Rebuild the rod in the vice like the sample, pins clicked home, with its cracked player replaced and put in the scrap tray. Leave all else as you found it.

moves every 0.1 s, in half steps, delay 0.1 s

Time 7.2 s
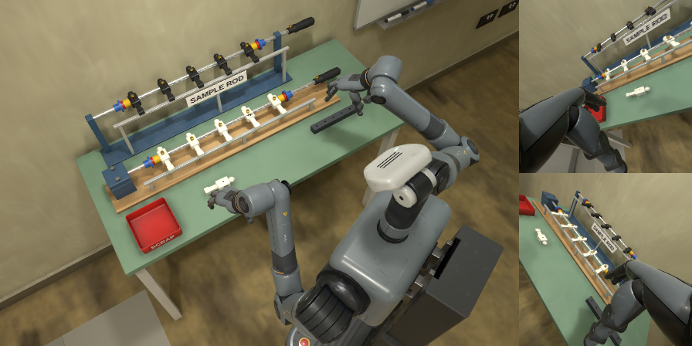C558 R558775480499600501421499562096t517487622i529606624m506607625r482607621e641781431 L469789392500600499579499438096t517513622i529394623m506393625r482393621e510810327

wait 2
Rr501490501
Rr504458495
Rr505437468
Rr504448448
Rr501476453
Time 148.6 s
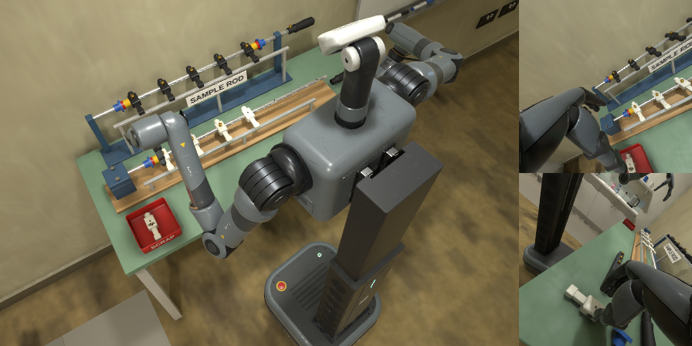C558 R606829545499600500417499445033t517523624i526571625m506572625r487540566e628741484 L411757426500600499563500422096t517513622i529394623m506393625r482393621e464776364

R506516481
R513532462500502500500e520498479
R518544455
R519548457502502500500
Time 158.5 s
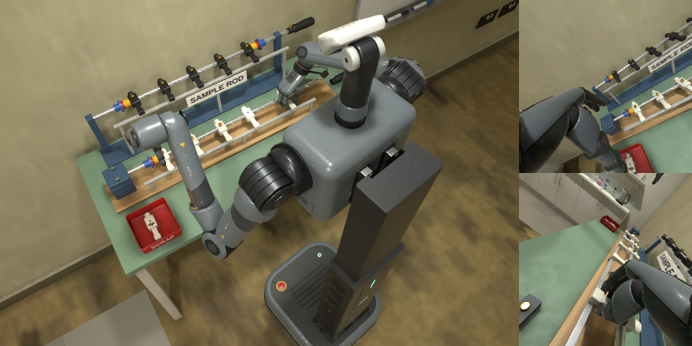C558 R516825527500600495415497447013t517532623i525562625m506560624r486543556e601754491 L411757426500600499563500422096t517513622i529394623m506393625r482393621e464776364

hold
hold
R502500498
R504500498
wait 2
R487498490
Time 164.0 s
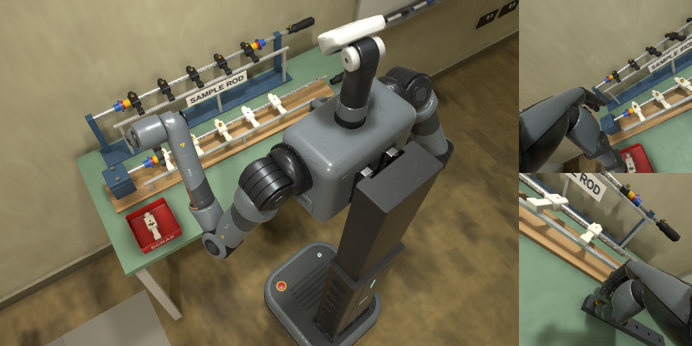C558 R543832511500600499458501591018t517530623i525564625m506564625r487540567e619773428 L411757426500600499563500422096t517513622i529394623m506393625r482393621e464776364

hold
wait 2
R496510501
R494520499502500498500
R496522499
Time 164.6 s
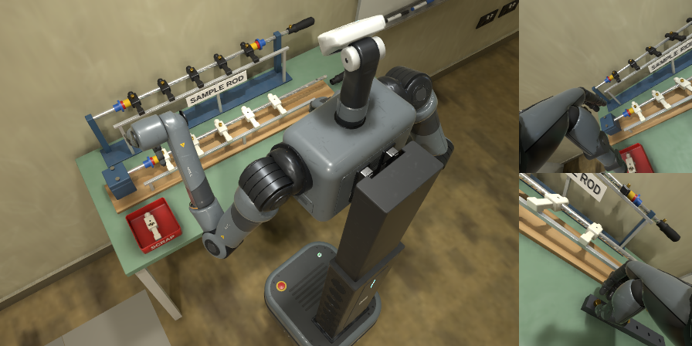C558 R543833511500600499457501590018t517530623i525564625m506564625r487540567e618774428 L411757426500600499563500422096t517513622i529394623m506393625r482393621e464776364

R498518500t500503500i500496500m500497500
R500512500t500505500i499494500m500495500
R500506500i499493500m500495500
R500502500t500504500i499493499m500495500
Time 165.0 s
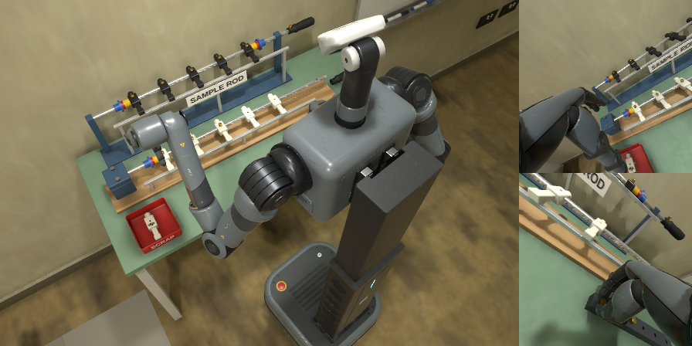C558 R542837511501600499457501591013t517532623i525561625m506561625r487540567e617774428 L411757426500600499563500422096t517513622i529394623m506393625r482393621e464776364

Rt500504500i499493499m500495500
Rt499500500i500497500m500495500
Rt500503499i500498499m500499499
Rt501508497i500497498m500498498r500500498
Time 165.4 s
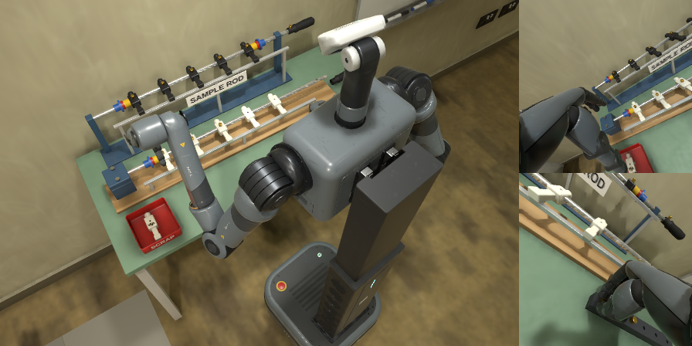C558 R542837511501600500458501591005t517534624i524555625m506557625r487540567e617774428 L411757426500600499563500422096t517513622i529394623m506393625r482393621e464776364

Rt501511497i500496498m500497498r500500497
Rt501509497
Ri500495499m500496498r500500497
Rr500500497
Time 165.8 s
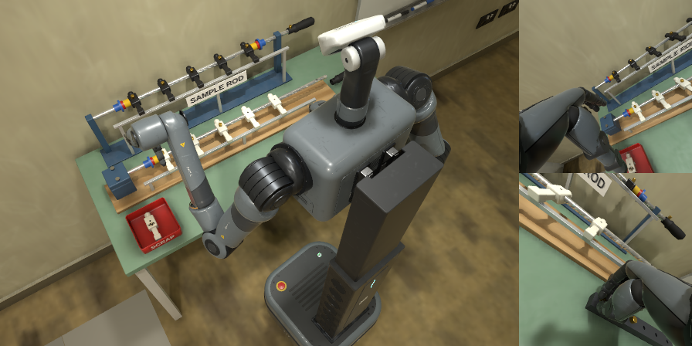C558 R542837511501600499458501591004t517536623i524556625m506557625r487541564e617774428 L411757426500600499563500422096t517513622i529394623m506393625r482393621e464776364

Rm500495498
R500496500r500500497
R500480500
R500464500
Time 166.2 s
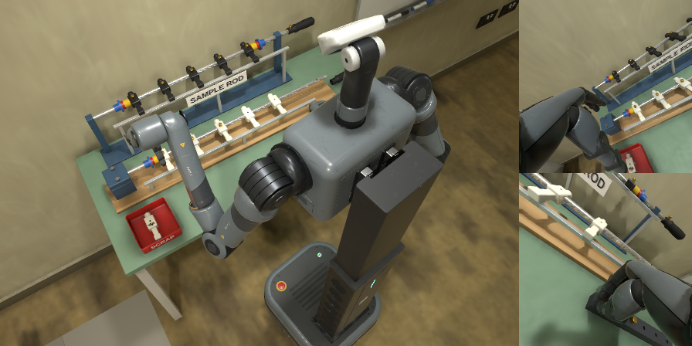C558 R542837511501600499458501591004t517536623i524555625m506557625r487541561e617774428 L411757426500600499563500422096t517513622i529394623m506393625r482393621e464776364

R490460501500498500500m500496498r500501497
R476460501
R452454504500496500500e484512530
R430448507500494500500
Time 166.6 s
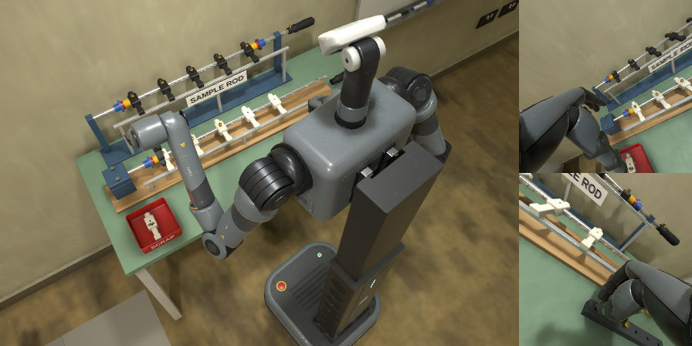C558 R540829511501600500457501590004t517536623i524555625m506556624r487541558e617774429 L411757426500600499563500422096t517513622i529394623m506393625r482393621e464776364

R416444509500494500500r500501499
R408444506500494500500
R404454506500494500500
R400464507500494502500
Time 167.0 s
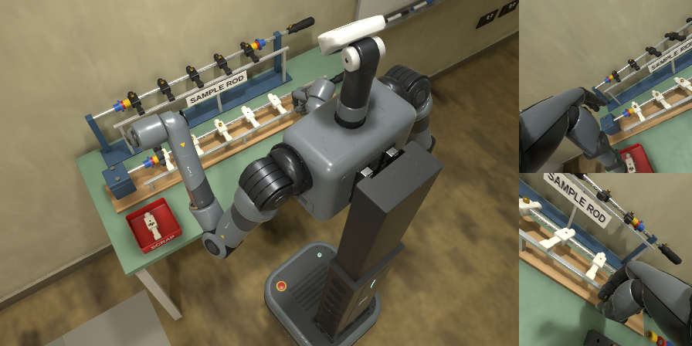C558 R523818512501600500453501588004t517536623i524555625m506556624r486542557e607779439 L411757426500600499563500422096t517513622i529394623m506393625r482393621e463776364

R398476507500492502500
R396484509502492500500
R394488508502492500500e422498550
R396490507500492502500t501509497i500495498e436488565
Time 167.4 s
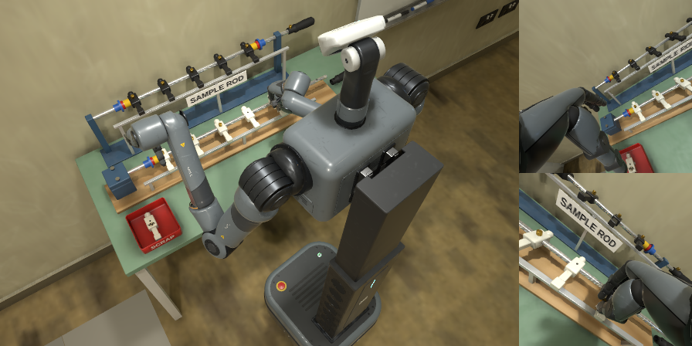C558 R501812514501600500448500586004t517536623i524555625m506556624r486542556e590782449 L411757426500600499563500422096t517513622i529394623m506393625r482393621e463776364

R404492508500492502500t501511497i500494498m500495498e441484560
R416494507502494502500t501512496i499493497m500494497e446480551
R440500504500496502500e465482539
R466506502500496502500e483488526
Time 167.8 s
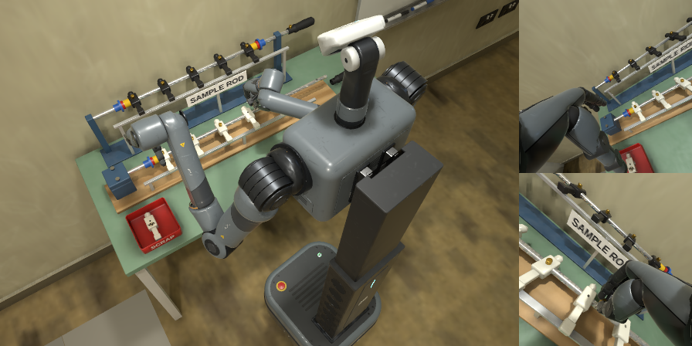C558 R480810516500600501444500583003t517536623i524555625m506556624r486542556e576778461 L411757426500600499563500422096t517513622i529394623m506393625r482393621e464776364

R488506502i500494498e496496513
Re501500504
hold
hold
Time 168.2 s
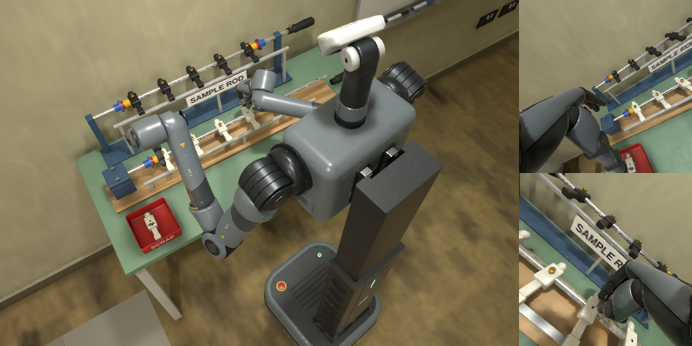C558 R475811516500600501442499582003t517536623i524554625m506556624r486542556e574777465 L411757426500600499563500422096t517513622i529394623m506393625r482393621e464776364

Rt501507498i500496498m500496498
hold
hold
hold
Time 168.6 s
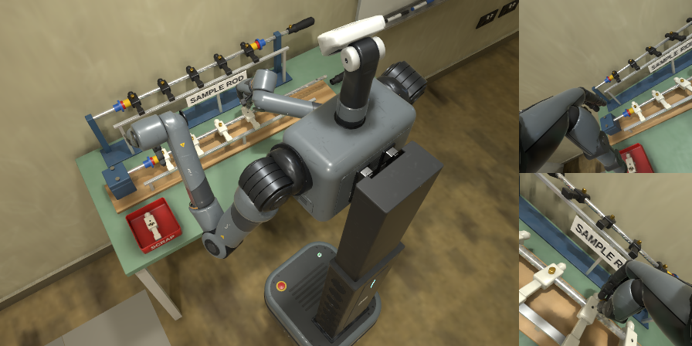C558 R475811516500600501443499582003t517536623i524555624m506557624r486542556e574777465 L411757426500600499563500422096t517513622i529394623m506393625r482393621e463776364

R500504500
R500510500500502500500
R498512500
R498512500
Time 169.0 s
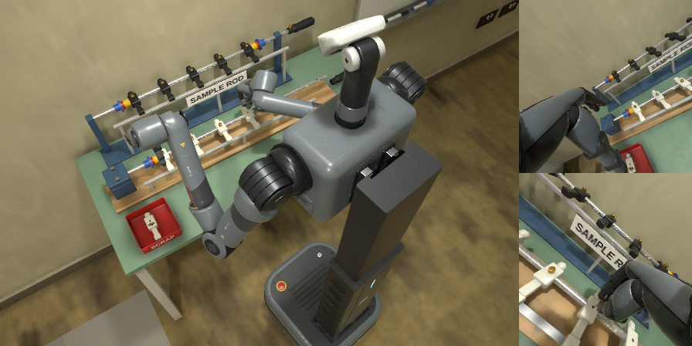C558 R475812516500600501443499582003t517536623i524555624m506557624r486542556e574777465 L411757426500600499563500422096t517513622i529394623m506393625r482393621e463776364

R500510500
R500512500
R500512500
R500510500
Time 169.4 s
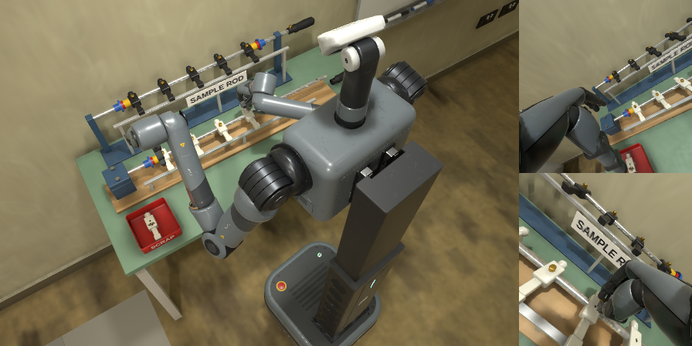C558 R475814516500600501443499582003t517536623i524555624m506557624r486542556e574777464 L411757426500600499563500422096t517513622i529394623m506393625r482393621e463776364

R500508500
R500506500
hold
Rt501510497i500495498m500495498
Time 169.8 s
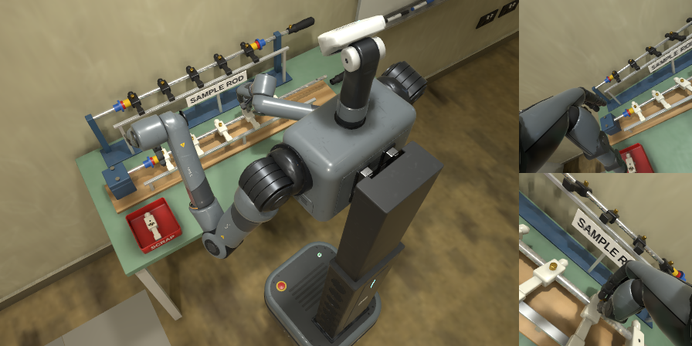C558 R475816516500600501443499582003t517536623i524555624m506556624r486542556e574777464 L411757425500600499563500422096t517513622i529394623m506393625r482393621e463776364

Rt501511497
R502506500t502518494i499491497m500492496r500500501
R502514500t503527488i499486494m500487493
R500520500t504528486i499484493m500485492
